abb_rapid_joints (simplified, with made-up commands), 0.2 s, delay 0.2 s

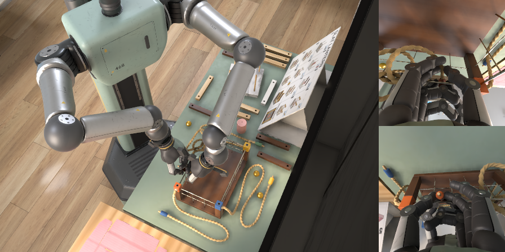R joints 110 19 -123 123 -51 -16 68, 460 -32 107, 28 17 -94, -52 86 0, 12, tips 0 -18 146, 23 24 147, 0 12 147, -23 -21 97. L joints 96 11 -115 81 -60 33 -73, 489 -12 87, -34 -23 -91, 56 -83 0, 3, tips 0 12 146, 23 -1 142, 0 -9 146, -23 22 98. Torso joints 720. Base. Camera 1058 -305 1442, -46 25 -85, 55 83 -6
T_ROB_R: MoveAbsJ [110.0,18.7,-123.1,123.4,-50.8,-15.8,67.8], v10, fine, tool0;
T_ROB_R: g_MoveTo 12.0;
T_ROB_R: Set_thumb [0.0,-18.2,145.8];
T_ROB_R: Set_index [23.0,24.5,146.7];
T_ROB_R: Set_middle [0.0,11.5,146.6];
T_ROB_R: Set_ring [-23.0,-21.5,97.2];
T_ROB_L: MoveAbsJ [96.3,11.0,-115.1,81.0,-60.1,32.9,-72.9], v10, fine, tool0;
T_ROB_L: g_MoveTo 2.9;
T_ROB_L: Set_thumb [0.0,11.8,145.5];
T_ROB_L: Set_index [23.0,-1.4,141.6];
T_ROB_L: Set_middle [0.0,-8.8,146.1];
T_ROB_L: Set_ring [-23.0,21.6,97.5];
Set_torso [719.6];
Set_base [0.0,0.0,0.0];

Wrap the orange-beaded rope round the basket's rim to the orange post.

T_ROB_R: g_MoveTo 0.0;
T_ROB_R: Set_thumb [0.0,-8.7,142.3];
T_ROB_R: Set_index [23.0,24.6,146.7];
T_ROB_R: Set_middle [0.0,4.6,144.3];
T_ROB_R: Set_ring [-23.0,-21.5,97.6];
T_ROB_L: g_MoveTo 0.0;
T_ROB_L: Set_thumb [0.0,12.6,145.2];
T_ROB_L: Set_index [23.0,-7.3,144.1];
T_ROB_L: Set_middle [0.0,-10.1,145.8];
T_ROB_L: Set_ring [-23.0,21.6,98.3];
Set_base [0.1,0.1,0.0];
